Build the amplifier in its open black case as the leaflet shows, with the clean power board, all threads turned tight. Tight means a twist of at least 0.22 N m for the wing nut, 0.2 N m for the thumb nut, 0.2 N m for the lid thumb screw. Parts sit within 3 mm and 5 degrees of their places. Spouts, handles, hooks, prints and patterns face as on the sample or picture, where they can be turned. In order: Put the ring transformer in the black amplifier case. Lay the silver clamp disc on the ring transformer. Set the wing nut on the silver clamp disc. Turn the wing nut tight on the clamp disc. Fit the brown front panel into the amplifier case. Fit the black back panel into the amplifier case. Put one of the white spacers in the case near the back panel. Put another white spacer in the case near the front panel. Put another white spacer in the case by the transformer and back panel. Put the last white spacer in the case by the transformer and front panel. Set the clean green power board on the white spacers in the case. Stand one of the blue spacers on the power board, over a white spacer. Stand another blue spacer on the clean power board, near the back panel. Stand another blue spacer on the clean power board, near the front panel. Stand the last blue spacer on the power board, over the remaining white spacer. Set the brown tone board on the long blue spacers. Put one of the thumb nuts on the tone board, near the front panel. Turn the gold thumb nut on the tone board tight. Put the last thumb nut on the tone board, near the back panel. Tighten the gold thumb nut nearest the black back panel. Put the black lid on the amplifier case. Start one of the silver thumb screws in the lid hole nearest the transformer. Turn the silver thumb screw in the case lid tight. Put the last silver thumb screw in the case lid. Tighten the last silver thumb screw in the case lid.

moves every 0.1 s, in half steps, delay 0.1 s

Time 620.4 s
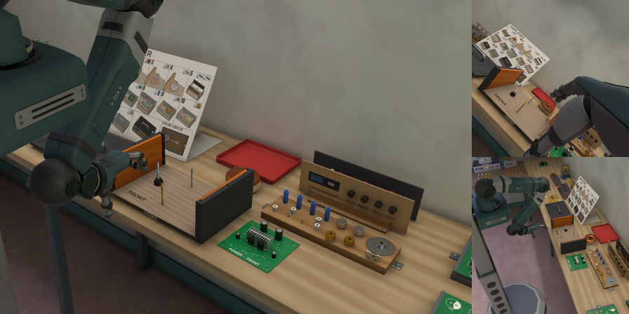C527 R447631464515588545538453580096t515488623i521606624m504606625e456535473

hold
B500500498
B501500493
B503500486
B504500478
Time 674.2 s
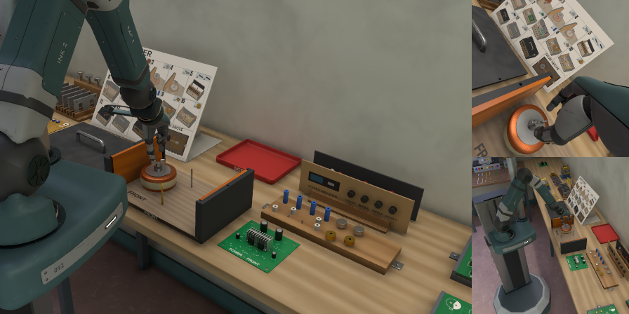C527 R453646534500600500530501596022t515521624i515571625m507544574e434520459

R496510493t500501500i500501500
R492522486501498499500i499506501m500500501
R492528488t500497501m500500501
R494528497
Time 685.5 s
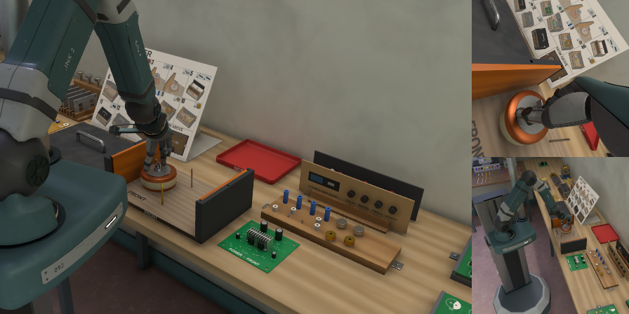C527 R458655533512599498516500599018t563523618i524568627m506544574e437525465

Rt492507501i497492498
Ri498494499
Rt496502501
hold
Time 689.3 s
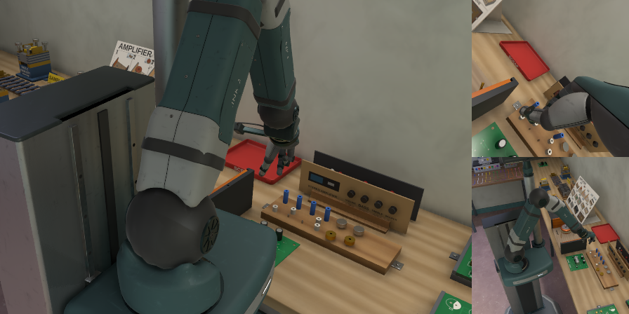C527 R531637498500600500539500592007t554530619i521560626m506544574e502515420

hold
Rt499500501i500501500
Rt494491504i501512502m500501509
Rt486476505i501528502m499512532
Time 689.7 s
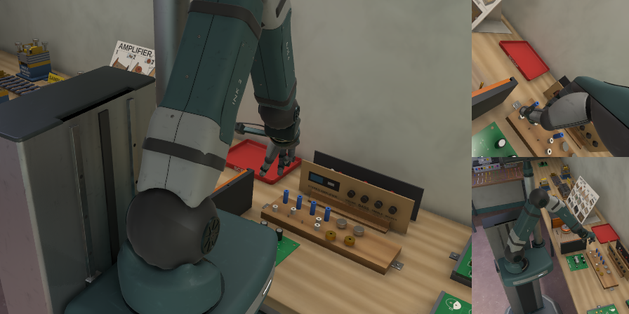C527 R531637498500600500539500592007t553530620i521560626m506544575e502515420

Rt473464504i500536500m498533546
Rt470466500i500535496m498554540
Rt477477498m499551521
Rt486489498m500531505
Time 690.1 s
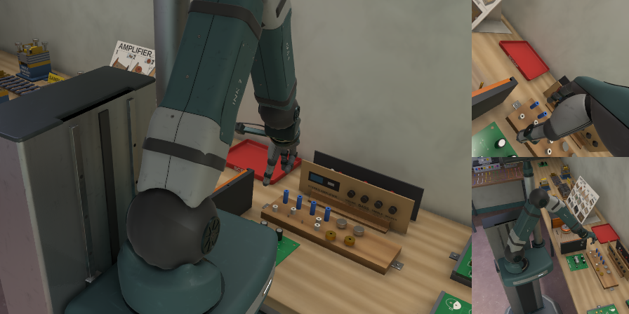C527 R531637498500600500539500592082t525495625i521600626m504582624e502515420

Rt493496499m500515500
hold
Rm500504500
R507500502500502500500t500512502i499486502m500489500
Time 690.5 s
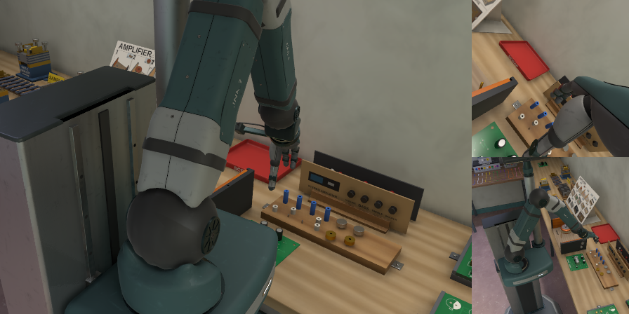C527 R531637498500600500539500592096t515488623i522606624m504605625e502515420

R524500508500504500500i499483502
R545500516500508500500t500513501i500485501m500489500
R571500524500512500500t500510500i500490500m500489500
R588500530500514500500t499509500i500491500m500488500
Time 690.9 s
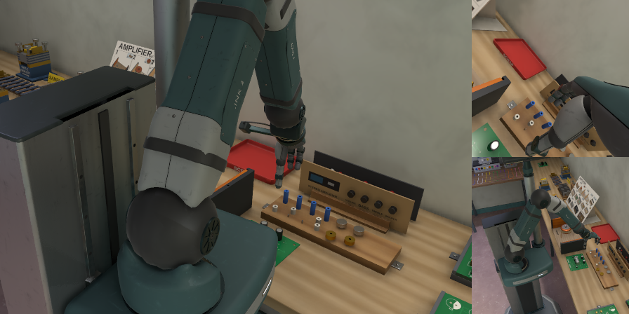C527 R538637500500600500543500590076t516501625i521589626m504594626e506518422

R598500532500514500500t500510500i500490500m500488500
R601500532500512500500t500510500i500490500m500488500
R601500532501512499500t500509500i500489500m500488500
R598500532501512499500t500509500i500487500m500487500
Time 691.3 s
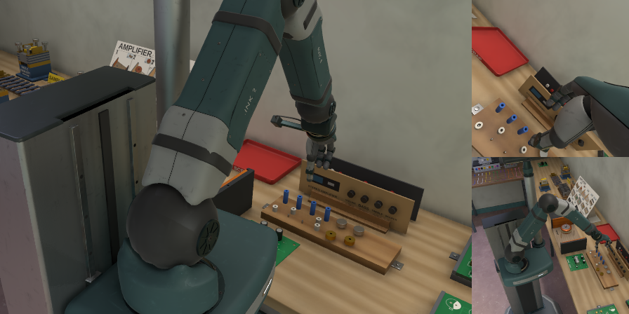C527 R559637507500600499552501585051t515512625i521578626m504579626e515525427

R594500530501512499500t500509500i500488500m500487500
R584500526501510499500t500510499i500493499m500494499
R560500518t500511499i500496499m500495499
R536500510500504500500t500504499i500496499
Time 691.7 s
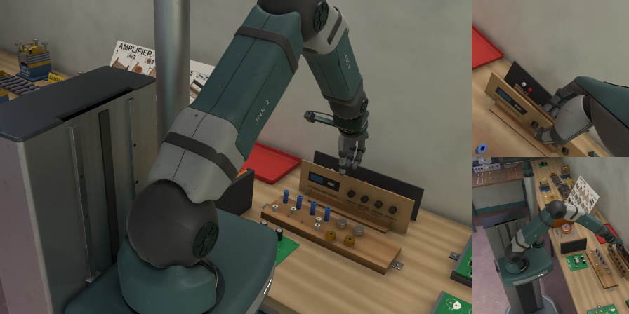C527 R577638513500600500559500581028t515523625i521565625m504566625e522533431

R515498502500502500500t500501500i500499500
Rt500501500m500500501
Rt501508499i500496499m500498500
R500500500t500501500i500501500m500501500
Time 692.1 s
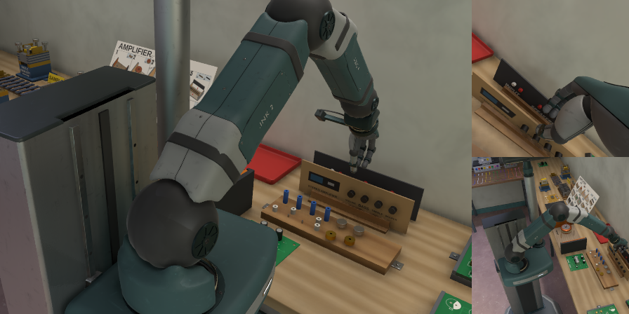C527 R580637514500600500559500580023t515527624i521563625m504565625e523534431

R501506501t500501500m500500499
R501520501501498499500t499499501m500501500
R501536501
R500550503
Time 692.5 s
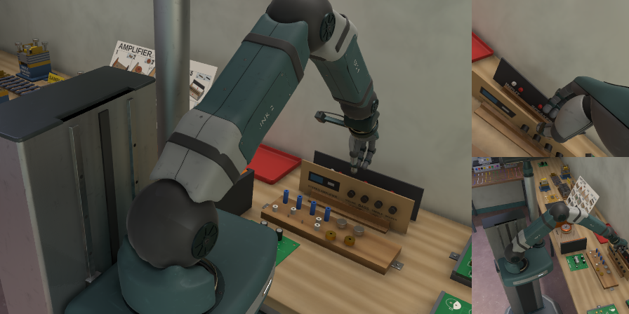C527 R580640514501600500559500581020t515529624i521564625m504565625e524536432

R500550503
R500538500
R501522499
hold
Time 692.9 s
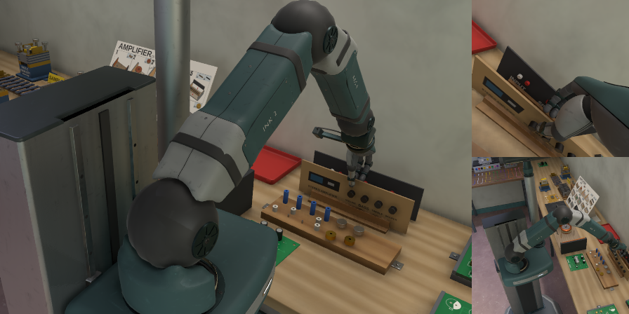C527 R581649515501600500559500581020t515529625i521564625m504565625e526541435

R500502500
hold
hold
Rt500506499i500496500m500496500
hold
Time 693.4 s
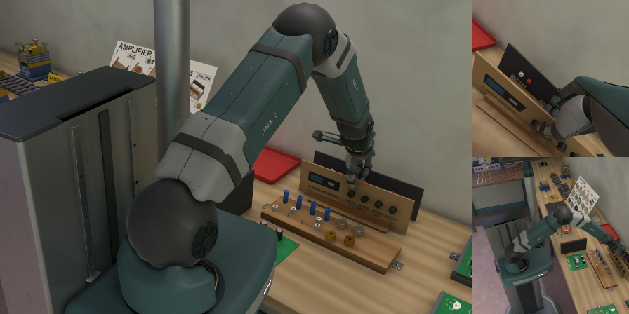C527 R581650515501600500559500581019t515530625i521563625m504564625e526541435

Rt500506500i500496500m500495500
Ri500496500m500495500
Rt500503500i500496500m500495500
Rt500504500i500496500m500495500
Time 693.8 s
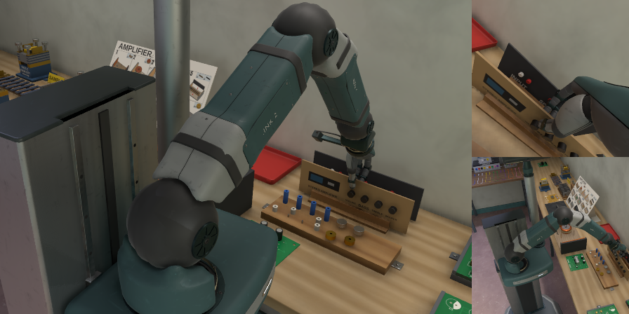C527 R581650515501600500559500581007t515536624i521558625m504558625e526541435

Rt500505500i500496500m500495500
Ri500496500m500495500
Rt500499500i500495500m500500499
Rt500503499i500498500m500499499
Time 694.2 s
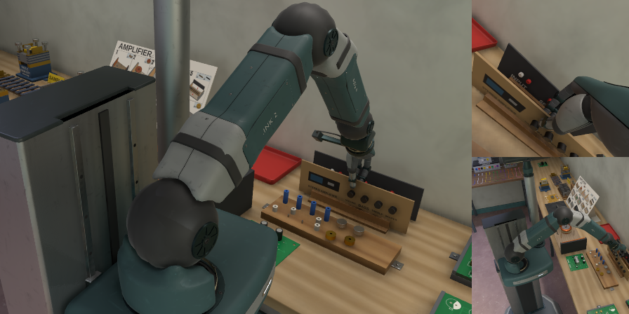C527 R581650515501600500559499581002t515538625i521554626m504554626e526541435

Rt501511496i500496498m500497498
Rt502519493i499493496m500494498
R500494500t502521492i499490495m500493497
R500478500t502519493i499489495m501493497
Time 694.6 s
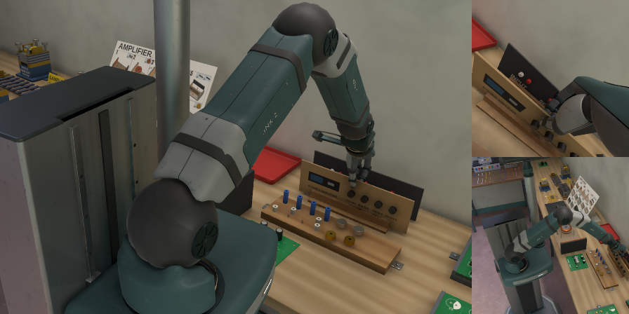C527 R581650515501600500559500581000t515540624i521554625m504554625e526541435

R500462500
R499450499
R495436494
R486420485
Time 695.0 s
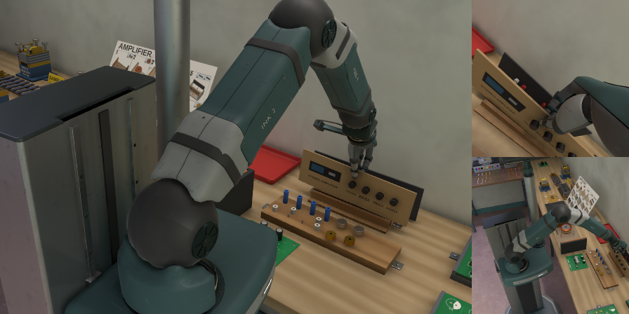C527 R580640514501600500559499581000t515540624i521554625m505554625e524535432

R471414469499498501500
R452434446496498504500
R437458430
R429474424496498504500
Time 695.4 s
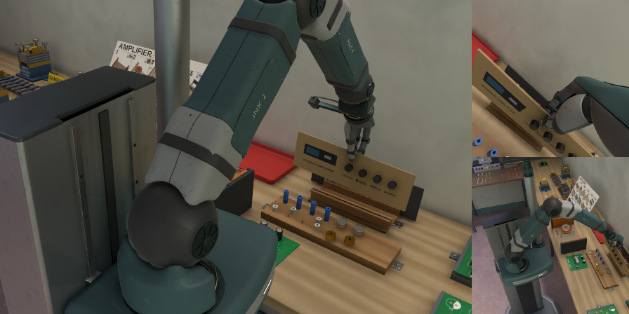C527 R571626504499600499558501581000t515541624i521554625m505554625e515521421

R425480422494498505500
R424484421494498505500
R425484420494498505500
R425484420494498505500
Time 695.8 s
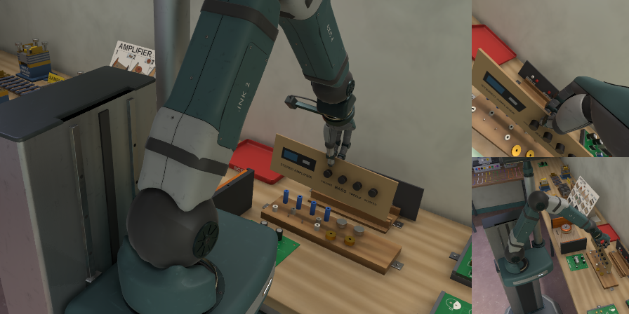C527 R555622488497600496557505582000t515541624i521554625m505554625e505511409

R426484421494498505500
R426486424494496505500
R434488433494496505500
R451490450m500492496
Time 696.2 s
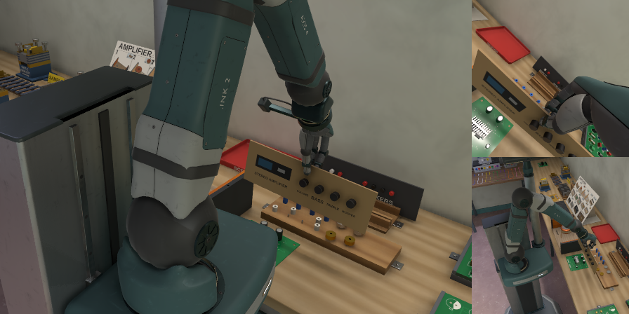C527 R540619472494600492555510583000t515541624i521554625m505554625e495505395

R470494471497498503500
R486498488
hold
hold
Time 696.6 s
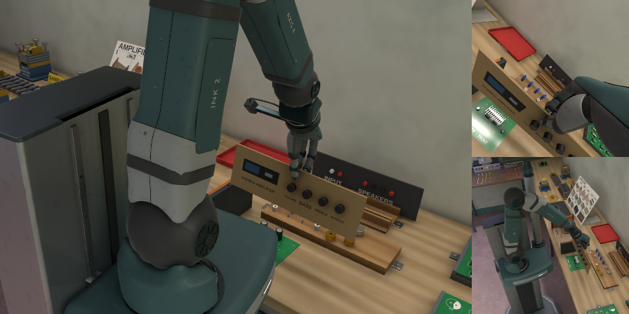C527 R536618468493599491554511583000t515541624i521554625m504554625e492504391

hold
B494500503
B482500508
B466500514
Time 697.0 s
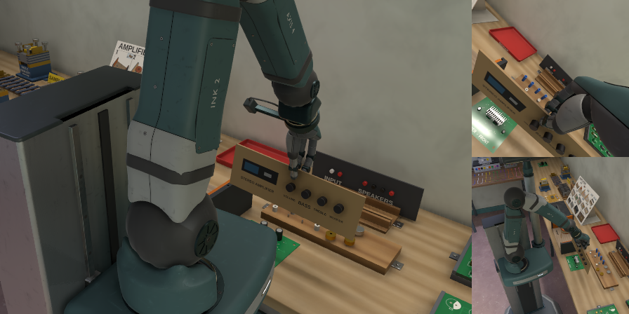C527 R533619470492599491554511584000t515540624i521554625m504554625e490504393

B453499520
B445499525
B442498525
B442499524
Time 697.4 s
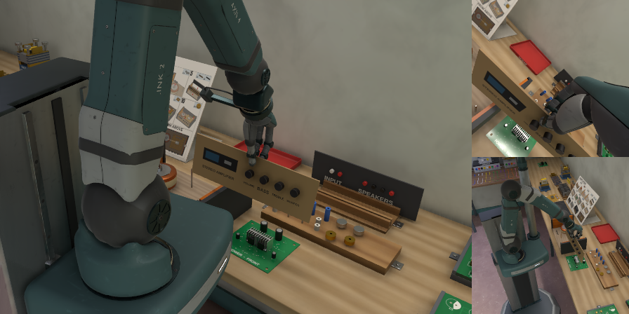C527 R507618484493599491548511587000t515541624i521554625m504554625e469504404

B446499522
B455499519
B468499514
B483500506
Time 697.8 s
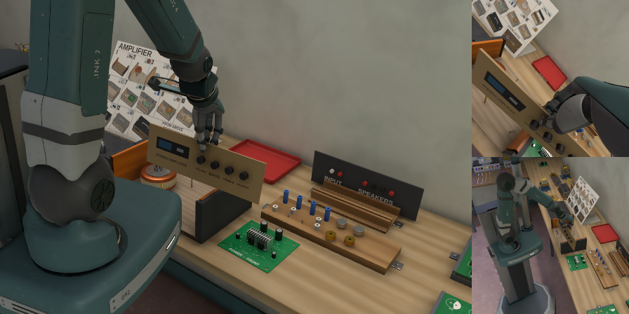C527 R483618494494599490543511590000t515541624i521554625m504554625e451504412

B491500498
B486500490
B472500481
B457501473
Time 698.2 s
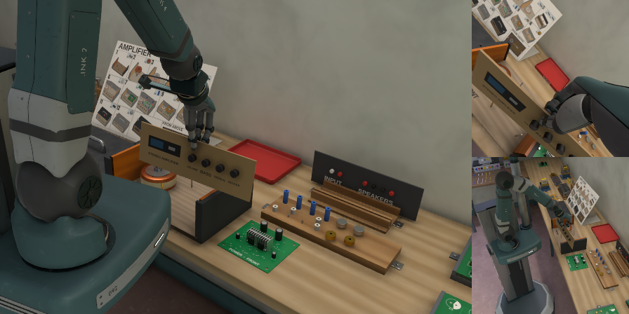C527 R480619495493599491545511588000t515540624i521554625m504554625e444504414

R497498500 B446501467
B441502465
Rt502517494m500491496 B441502465
B446501467
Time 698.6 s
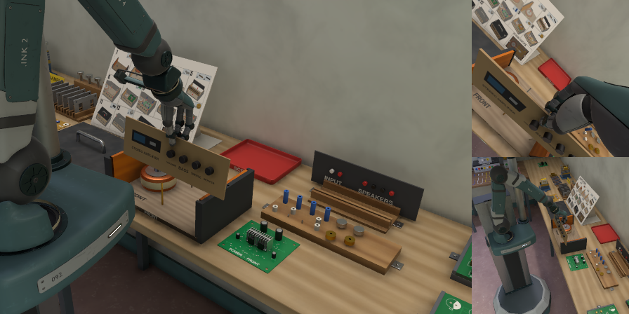C527 R466618499493599491554511583000t515540624i521554625m504554625e423504422

B453501473
B465501478
B479500486
R501500499
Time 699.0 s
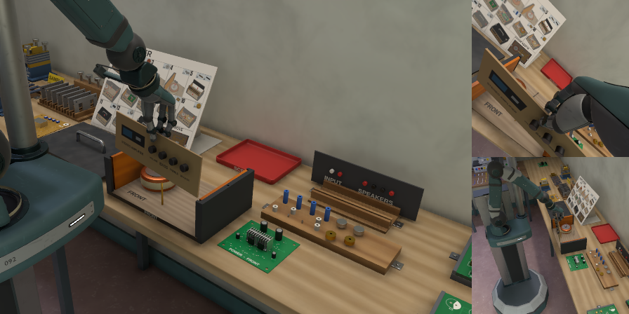C527 R457618502493599491559511580000t516540625i521554625m503553625e410504428

hold
hold
hold
hold
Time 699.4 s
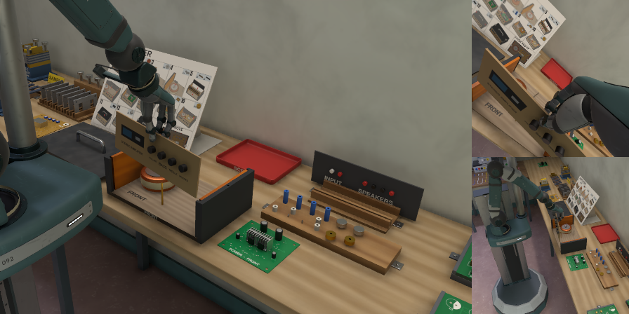C527 R458618502492599492559511580000t516540625i521554625m503553625e410504428

hold
Rt501518493i499490496
hold
hold
